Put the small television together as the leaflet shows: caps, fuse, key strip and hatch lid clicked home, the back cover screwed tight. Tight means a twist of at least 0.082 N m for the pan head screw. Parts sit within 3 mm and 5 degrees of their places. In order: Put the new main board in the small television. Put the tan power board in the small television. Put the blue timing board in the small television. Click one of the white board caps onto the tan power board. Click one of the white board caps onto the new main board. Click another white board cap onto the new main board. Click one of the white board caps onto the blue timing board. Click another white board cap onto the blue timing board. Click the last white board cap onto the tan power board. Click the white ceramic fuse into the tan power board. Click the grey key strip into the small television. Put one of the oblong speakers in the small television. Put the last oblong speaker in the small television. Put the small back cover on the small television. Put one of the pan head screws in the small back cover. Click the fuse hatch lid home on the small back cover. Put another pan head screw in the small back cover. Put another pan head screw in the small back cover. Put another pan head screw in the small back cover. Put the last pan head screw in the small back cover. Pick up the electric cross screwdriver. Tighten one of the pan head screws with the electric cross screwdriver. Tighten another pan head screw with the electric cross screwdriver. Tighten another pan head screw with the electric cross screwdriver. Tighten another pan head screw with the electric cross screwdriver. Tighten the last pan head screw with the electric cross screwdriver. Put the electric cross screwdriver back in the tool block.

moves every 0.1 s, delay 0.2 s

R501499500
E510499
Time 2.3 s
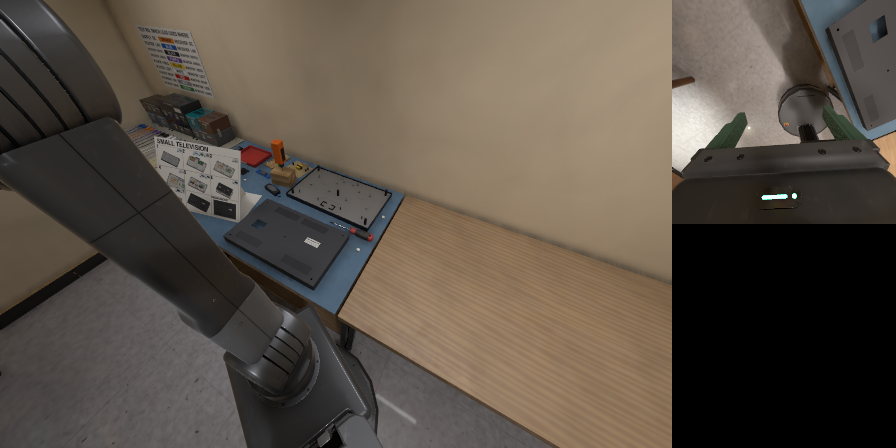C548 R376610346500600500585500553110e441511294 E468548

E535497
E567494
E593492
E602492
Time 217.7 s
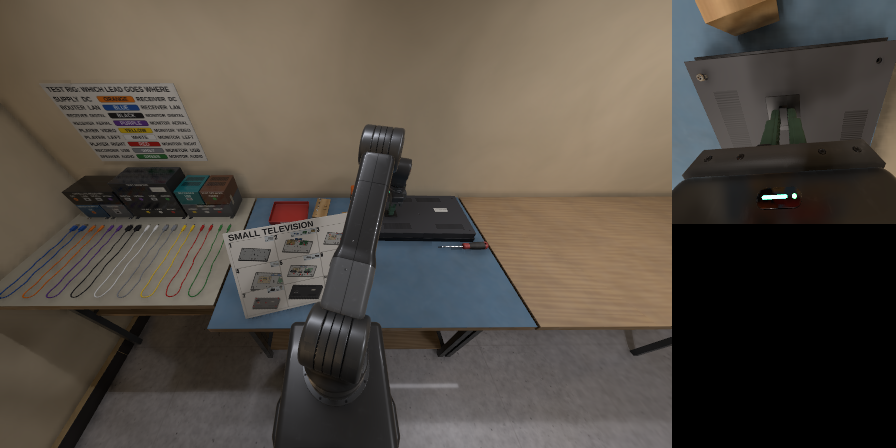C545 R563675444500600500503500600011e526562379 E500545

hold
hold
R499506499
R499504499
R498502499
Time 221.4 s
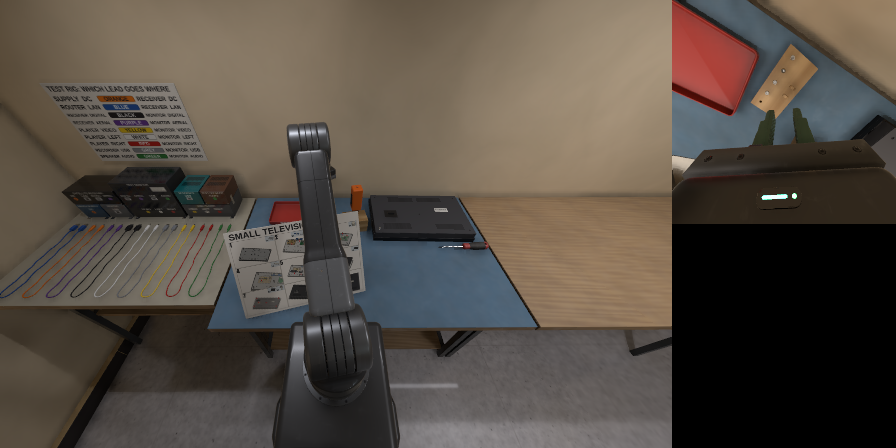C545 R484665464500600500584500555025e482563382 E500545

R491510493
R496505496
hold
hold
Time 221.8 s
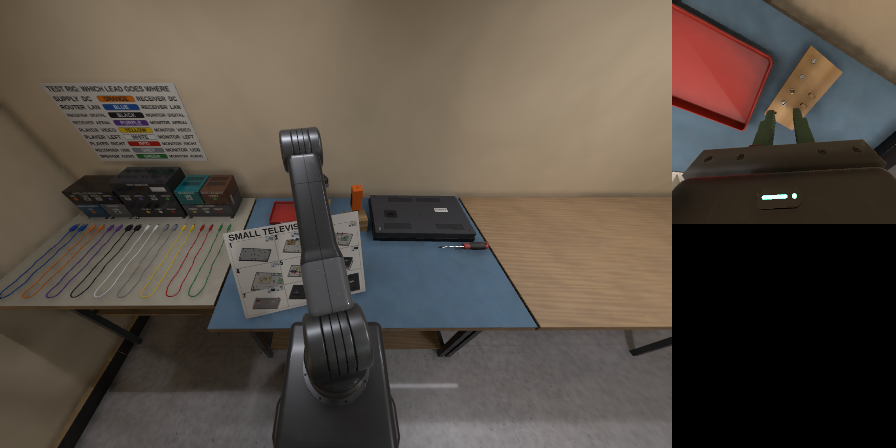C545 R477673461500600500586500552025e477566382 E500545

hold
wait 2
R502499499
hold
hold
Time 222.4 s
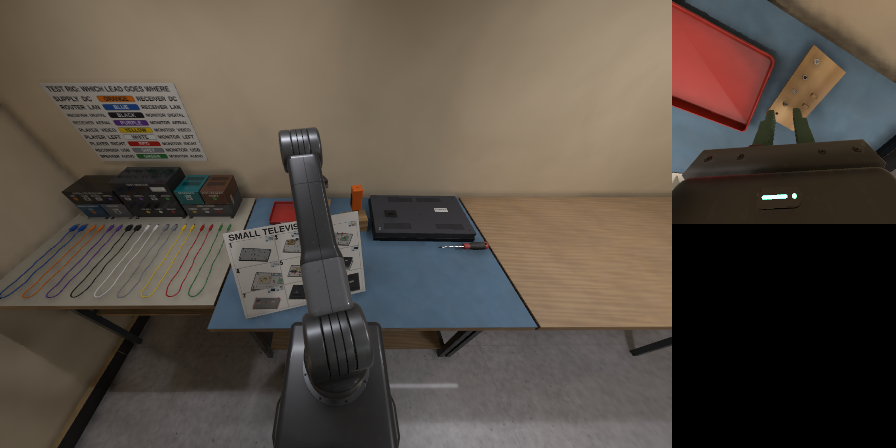C545 R477674461500600500586500552025e477566382 E500545

hold
R500502500
R501507500
R501514500
R500519499
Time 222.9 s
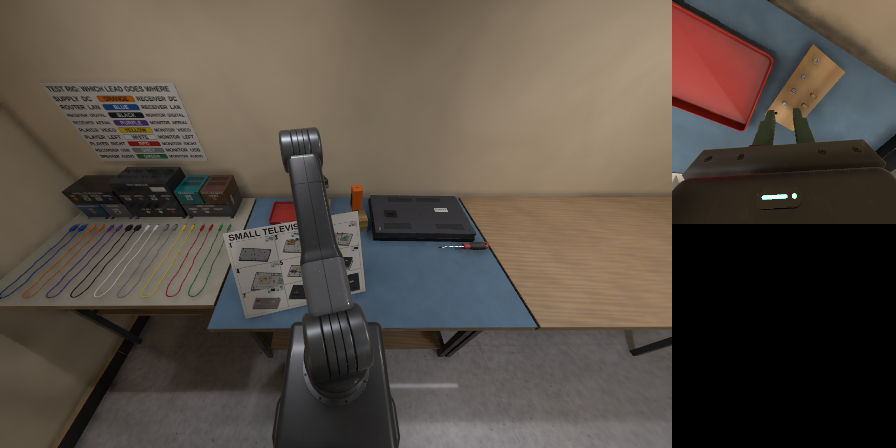C545 R477675461500600500586500552025e477567383 E500545

R500519499
R500515499
R501509499
R501505499
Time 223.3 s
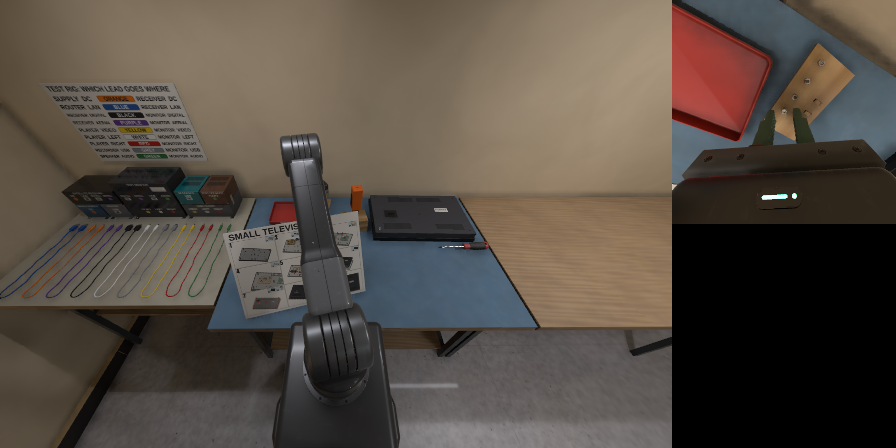C545 R477682461500600500586500552025e477571385 E500545

hold
hold
R500499499501500501475
hold
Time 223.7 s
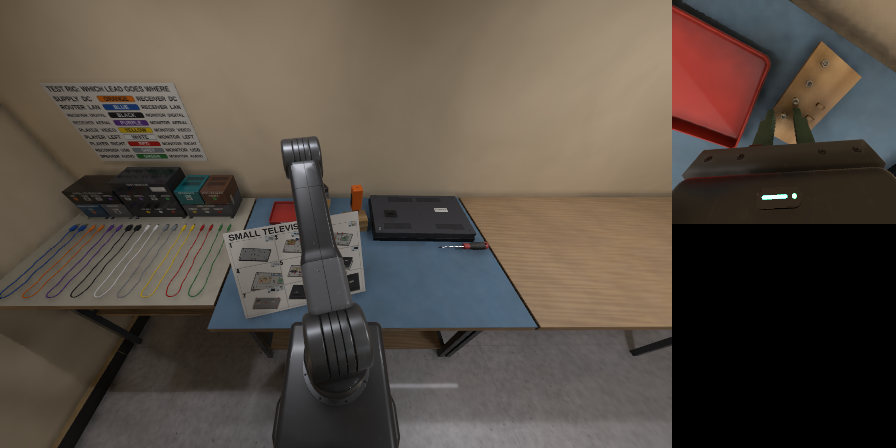C545 R477685461500600500586500552025e477573385 E500545

R500499499500500500500
hold
hold
hold
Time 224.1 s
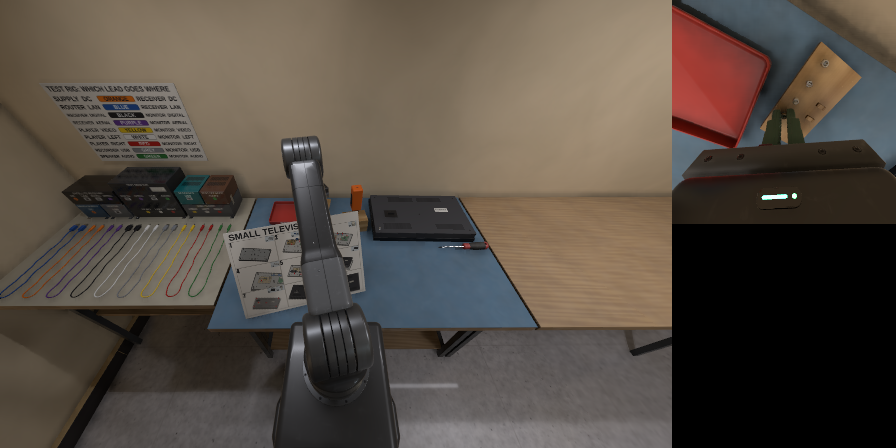C545 R477685461500600500586500552008e477572385 E500545

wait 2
R501496499
R501491499
R501484499
R500480499
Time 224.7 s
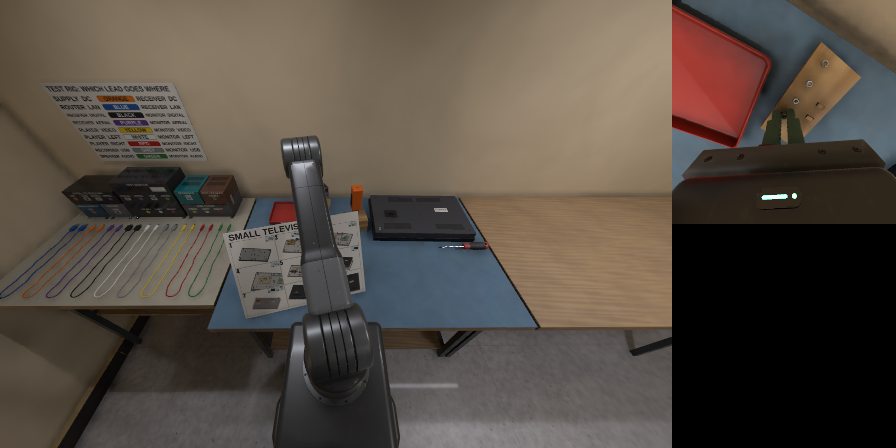C545 R477684461500600500586500552008e477572385 E500545

R500483499
R501489499
R501494500
hold
